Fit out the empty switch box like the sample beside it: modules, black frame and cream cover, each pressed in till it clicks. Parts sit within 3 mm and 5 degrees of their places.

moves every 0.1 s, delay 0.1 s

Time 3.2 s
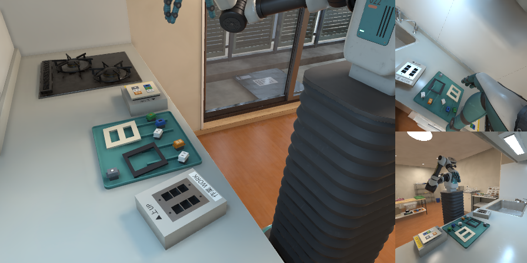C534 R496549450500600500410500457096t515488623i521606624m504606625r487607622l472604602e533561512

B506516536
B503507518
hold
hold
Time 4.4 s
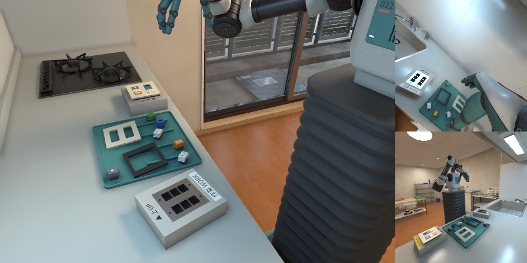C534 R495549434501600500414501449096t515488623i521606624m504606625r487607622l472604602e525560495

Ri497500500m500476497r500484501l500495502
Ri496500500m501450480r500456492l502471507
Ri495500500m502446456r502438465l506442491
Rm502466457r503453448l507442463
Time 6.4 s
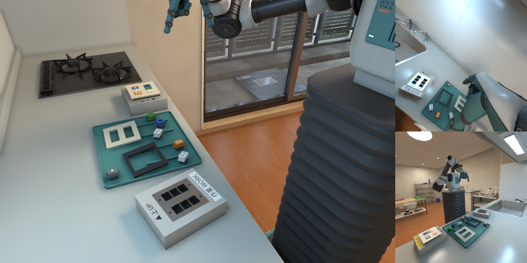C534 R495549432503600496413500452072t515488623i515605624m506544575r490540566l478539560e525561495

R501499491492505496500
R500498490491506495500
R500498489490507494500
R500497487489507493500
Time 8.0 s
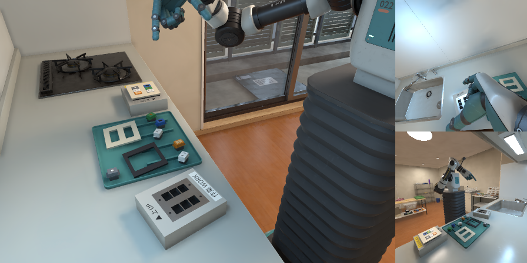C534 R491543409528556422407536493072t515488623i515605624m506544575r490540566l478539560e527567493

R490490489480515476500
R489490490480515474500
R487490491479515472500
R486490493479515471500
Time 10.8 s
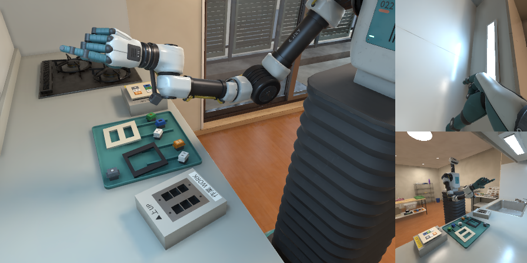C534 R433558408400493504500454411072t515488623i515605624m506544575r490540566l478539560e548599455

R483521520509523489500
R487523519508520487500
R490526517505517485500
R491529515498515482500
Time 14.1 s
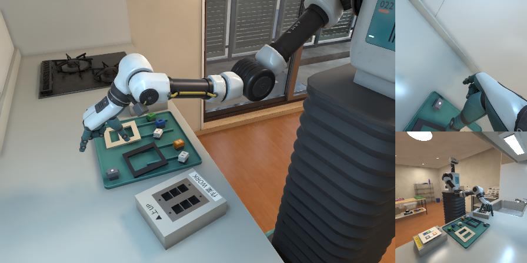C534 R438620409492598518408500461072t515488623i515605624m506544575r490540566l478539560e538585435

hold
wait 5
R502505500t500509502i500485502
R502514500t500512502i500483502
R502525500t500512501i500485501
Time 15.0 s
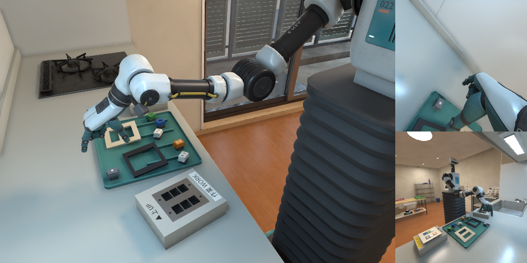C534 R438621409492598518408500461062t515493624i515597625m506544575r490540566l478539560e538586435

R502529500t500510500i500489500
R502526500t500509500i500489500
R502517499t500510500i500489500
R502509499t500510500i500496500
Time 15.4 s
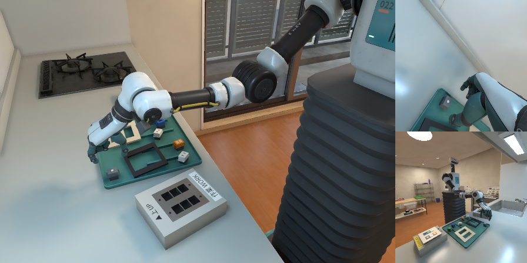C534 R438633409493598518408500461041t515506625i515580626m506544575r490540566l478539560e539587435

R502504499t500509500i500496500
R501500500t500497500
Rt500511498i501483497m500500498r500500499l501500499
R501498500t500503500i500499500m501500500r501500500l501500500
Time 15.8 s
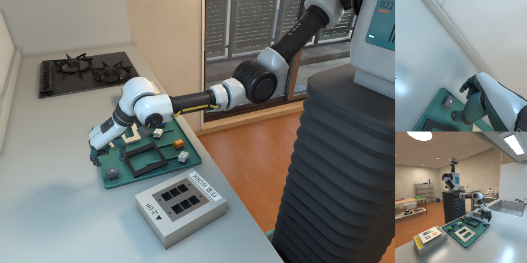C534 R438635409492598518408500461032t515512625i515575626m506544574r490540566l478539560e539587435

Rt500504499m500500501r500500501
Rt500499500m500500501r500500501
R502501500
R503507501
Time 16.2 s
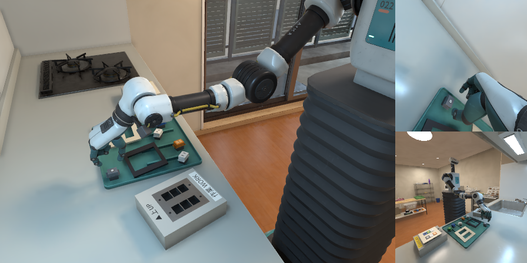C534 R438635409492598518408500461026t515518624i515574626m506544574r490540567l479539560e539587435

R503513502
R503516501
R502516500
R502512499
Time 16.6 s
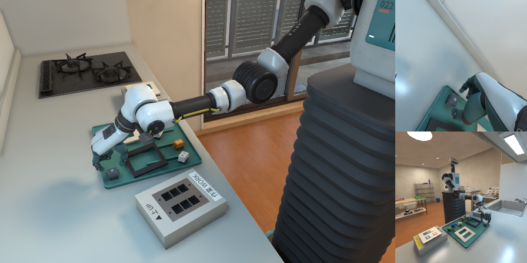C534 R439641409492598518408500461026t515518624i515575626m506544574r490540567l479539560e540588436

R501507500t500505500i500494500
R501503500
Rt500505500i500494499
Rt500504500i500495499
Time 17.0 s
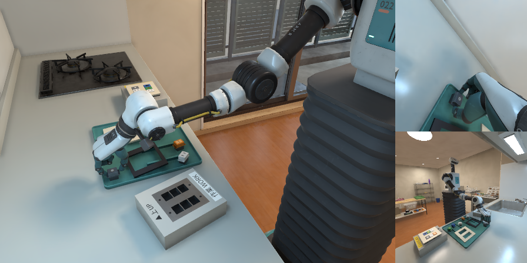C534 R439645409492598518408500461019t515522624i515570626m506543574r490540567l479539560e539587435

Rt500504500
Ri500498500
Rt500508498i501492498r500500499l500500499
Rt503530489i505471488m500500497r500500497l500500498
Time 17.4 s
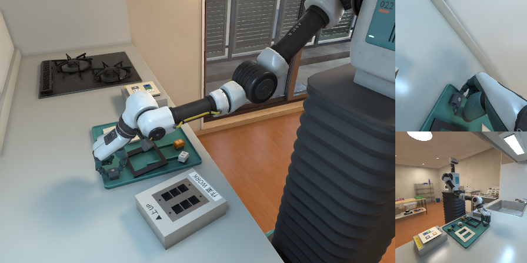C534 R439645409492598518408500461015t515525624i515567625m506543574r490540567l479539560e539587435

Rt506547475i509456473l500500497
R502497500t506549472i510454470m500500497r500500497
R502491499t506547474i510454471m500500497r500500497l501501497
R502485499500498500500t505541479i509456475m500500497r500500497
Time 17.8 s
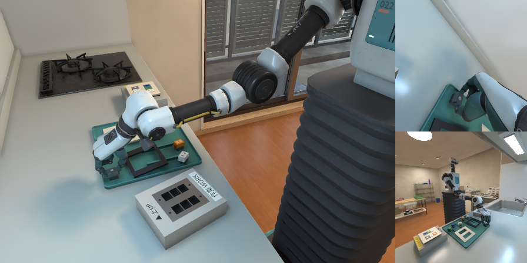C534 R439644410492598518408500461009t515532623i515568625m506544571r490540563l479539557e540588435

R503481499500493500500t505532484i508457478m500500497r500500497l501501498
R505480499500488500500t504527488i507460482m500500497r500500497l500500498
R508478498500484500500t503523491i506465486m500500497l500500498
R511477497500481500500t502519493i505469489m500500497r500501497l500500498
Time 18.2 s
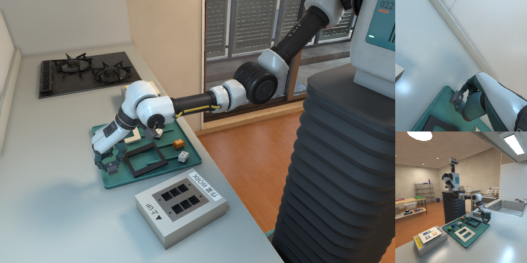C534 R440637409490598517413500450009t515532623i515568625m507544567r490540560l479540554e540589437

R515478495500480500500t502518494i504476492m500500497l500501498
R517481493500480500500t502514496i503483495m500501498
R519483492500480500500t501510497i502488497m500501498r499501499l500501499
R521486492500480500500t500508498i501491498m500501499l500501499
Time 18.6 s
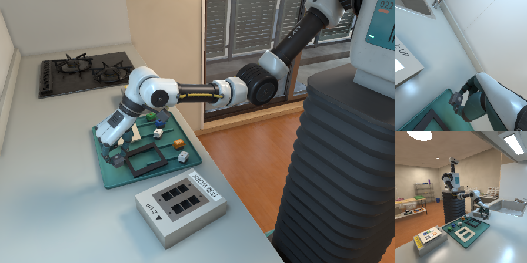C534 R445630407486598513430500428012t515528624i515565625m507544564r490541557l479541552e542592441

R522488492500481500500r499501499
R523490492500481499500t501514497i502485496r500502499
R523491491500481499500t502521494i504478493
R524494491500481500500i504478492
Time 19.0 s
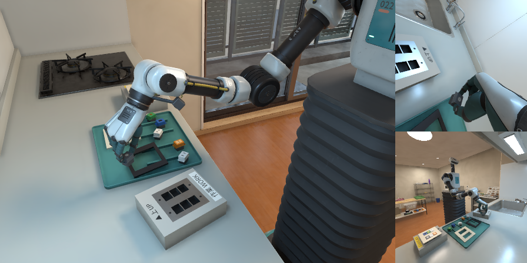C534 R453625403482598509453500412013t515527624i515565625m507545563r490543556l478542551e544595444

R524495491500480500500i503480493
R524496490500480500500t502517496i501484495
R524497491500481499500t502514497i501486496
R524498491500481499500t501512497i501488497
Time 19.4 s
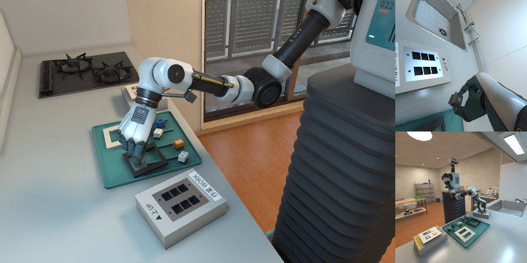C534 R463624399480598504479500402012t515527624i515564625m507545563r490543556l478542551e546597446

R523497491500481500500t501509498i501491498
R524498490500480500500t501507498i501493498
R524499490500480500500t500505499i501494499m500500501r500499501l500500501
R524499491500480500500t500504499i501495499m500500503r500499502l500499502
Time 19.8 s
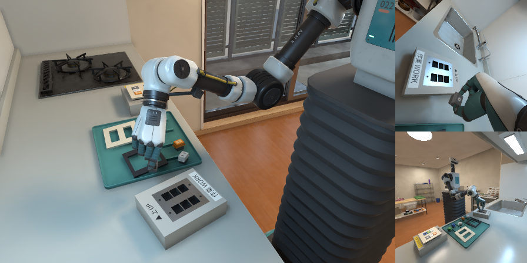C534 R472624395480598499507500400013t515527624i515565625m507545563r490543556l478542551e548598446

R524500491500481499500t500503499i501496499m500499504r500499503l501499503
R524500491500481499500i500497499m500499504r500499504l501499503
R523500491500481500500m500499504l501499503
R522501491500481500500t501507499i501493498r500499502
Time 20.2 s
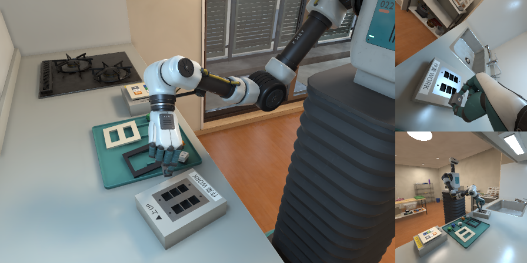C534 R481625391481598493534500406014t515526624i515566625m507544567r490542560l479540554e549598444

R521502491500483500500t501513497i502487496m500500501
R518503493500485500500t501520494i503480493m500501498r500500498l500501498
R514505495500490500500t502524493i504477492m500500497
R509506497500494500500m500500497r500500497
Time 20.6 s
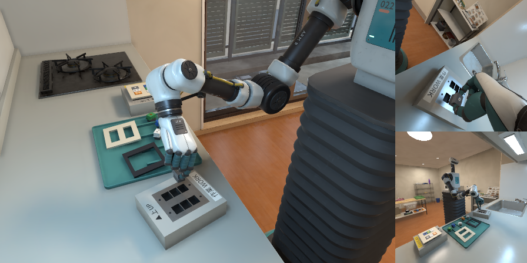C534 R489626388483598489555500416012t515527624i515565625m507544567r490541560l479540554e551599440

R505505498t502523493m500500497r500501497l500501498
R503504499t502520494i502480493
Rt502515496i501484495m500501498l500501498
Rt501511497i500488496r499501499
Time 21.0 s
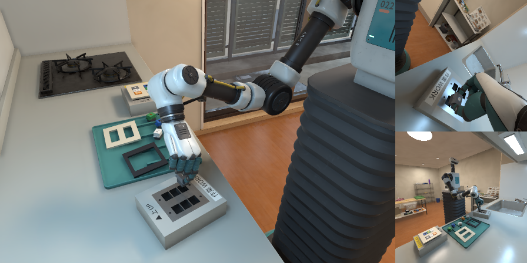C534 R491629388483598488558500418011t515528624i516565625m507544564r490542557l478541552e552599439

Rt501508498i500491497m500501499
Rt501506498i501493498
Rt501506499i501494499m500500501l501500501
R500498499500500499500t501511498i501489498r500500501l501499501
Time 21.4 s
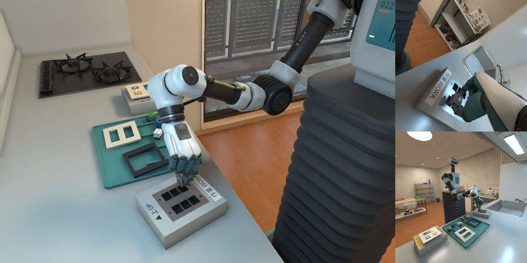C534 R491629388483598488557500418014t515526624i515565625m507545563r490543556l478542551e553599439

R500499499499501498500t502518495i503483494
R500501499498501497500t502522494i504479493
R501506500t501516496i502485495m500500499r500500499l500500499
R501509500t501512497i501488497l500501499
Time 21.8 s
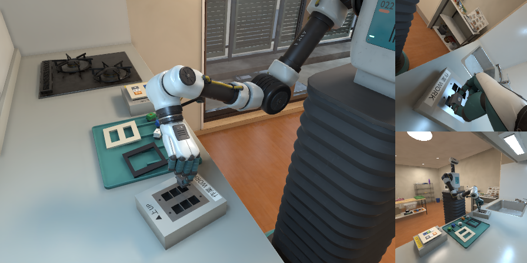C534 R490630387486598487557497418012t516527624i516564625m507545564r490543557l479541552e552599440

R501511500t500510498i500491498r500501499
R501508499t500507498i501493498
R502504499t500505499i501494498m500500501l500500501
Rt501504499i501495499m500500502r500499502l501499502
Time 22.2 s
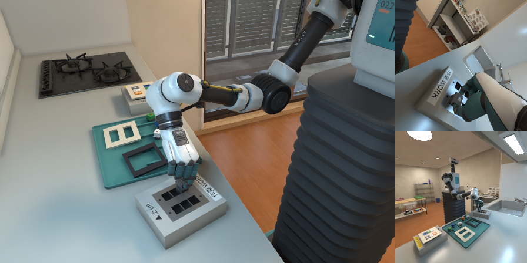C534 R490633387486598487557497418013t515526624i515565625m507545563r490543556l478542551e552599440

Rt501506499i501494499m500500503r500499503
R501499500t501510498i501491498r500499502
R501500500t501513497i502487496m499500500r500500499
R501504500t501511498i502489497m500500498l500500499
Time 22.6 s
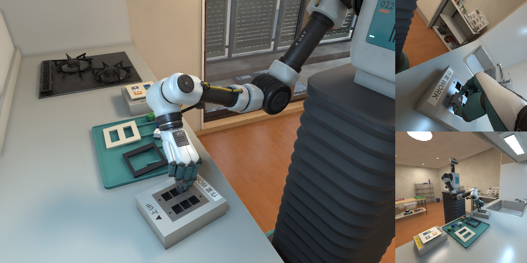C534 R490634387486598487557497418013t515526624i515565625m507544566r490542559l479541553e552599440

R502508500t501509498i501491498r500501498l500501498
R503513501r500501498
R503517502m500501499
R504518502i501492498
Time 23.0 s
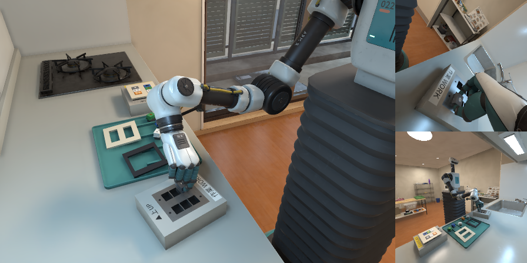C534 R490636387485598486557497418013t514526624i515565625m507544564r490543556l478542551e552600441

R504520502t502511498i502490498
R504520502t502515497i502486496
R503516501t504522494i504479493
R501510501t504521494
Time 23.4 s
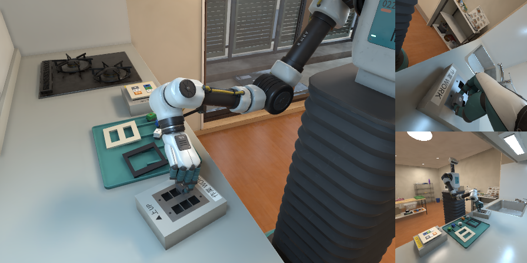C534 R491637387484598486556497418013t513527624i515565625m507545563r490543556l478542551e553600441

R500503500t504519495i503481494
R500498500t503517496i502483495
R500495500t503515496i502484495
R500495500t502512497i502487496
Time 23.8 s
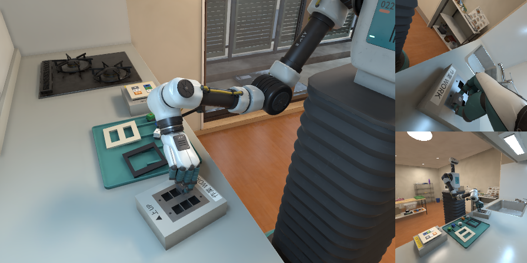C534 R491637387486598487557497418012t513528624i515565625m507545563r490543556l478542551e553600441

Rt502508498i502490497
R501495500t501506499i501492498
Rt501504499i501494498m500499501r500500501l500499501
Rm500499502r500499502
Rt500502499i500497499m500500501r500500501
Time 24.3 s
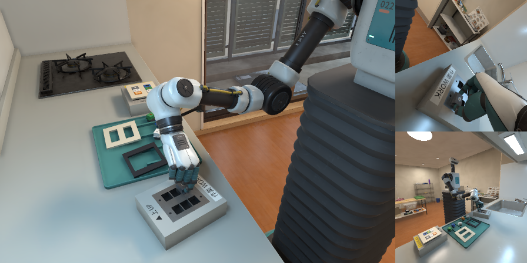C534 R490637387486598487557497418013t514527624i515566625m507545563r490543556l478542551e552600441

R501498500t500501500i500499500m500501499r500500499l500501499
Rt500498500i500502500
Rt500496500i500504500
Rt500493500i500506500m500499502r500499502l500500501
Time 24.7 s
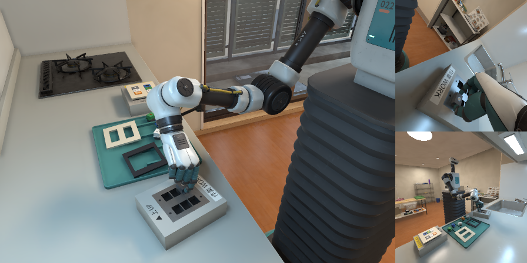C534 R490636387486598487557497418016t514526624i515568625m507545563r490543556l478542551e552600441

Rt500495500m500499505r500500504l501498505
Ri500502500m500500506r500499503l501499503
Rm499500506r500498506l501498505
Rt501500500m499500505l500500503
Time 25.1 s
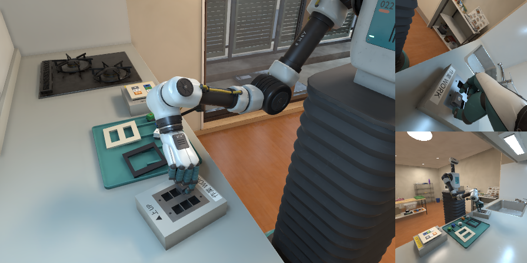C534 R490636387486598487557497418023t514521624i515573626m507545568r490542560l478541555e552600441

R501494499m500499504r500499505
R501487500m500500502r500500502l500500502
R499482507501504500500t500498500i500502500m500500502r500500502
R495482520501509499500
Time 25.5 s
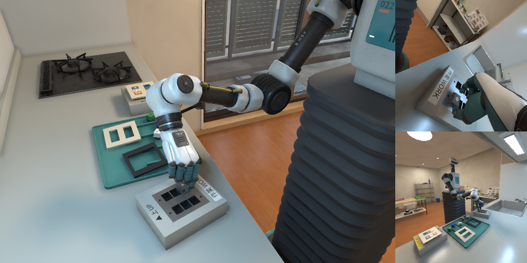C534 R490633387486598487556497417023t515521624i515573625m506544573r490540565l478540558e552599441

R490486534501513499500
R486490544502517498500l501499501
R484494548502518498500
R483496549501519497500
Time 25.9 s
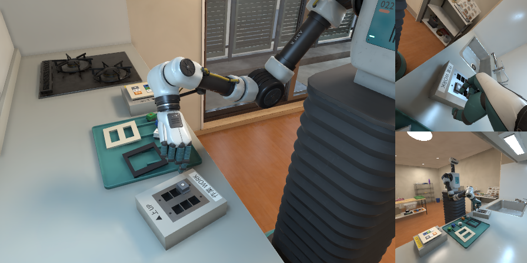C534 R485629402486599492539498408026t515519624i515575626m506544574r490540566l479539559e550601452

R484497549501518497500
R484497549501518498500
R484498549501518498500
R484498549501519498500
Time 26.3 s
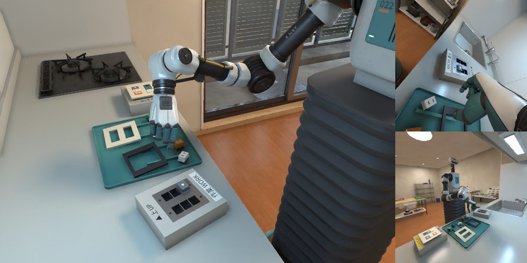C534 R478628423488599497513498401026t515519624i515575626m506544574r490540566l479539560e549599474

R483499550501519497500
R483499550500518497500
R484499550500518498500
R484498550500519498500
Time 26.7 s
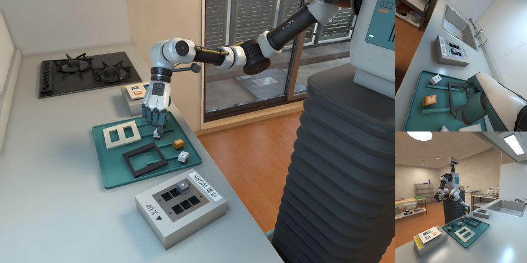C534 R471628443492600500487499401026t515519624i515575626m506544574r490540566l479539560e548592493

R484498550500519498500
R483498549500518498500
R483499550500518498500
R483501550499518497500
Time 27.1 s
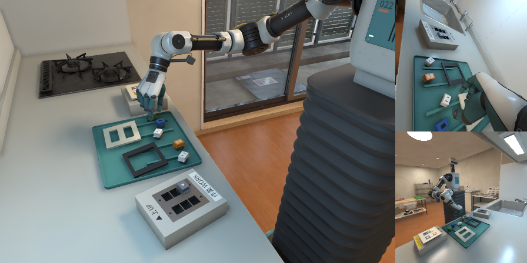C534 R464628464496600501462499408026t515519624i515575626m506544574r490540566l479539560e549581509

R485503546499517498500
R487505541499516498500
R490507531500512499500
R494510519500507499500
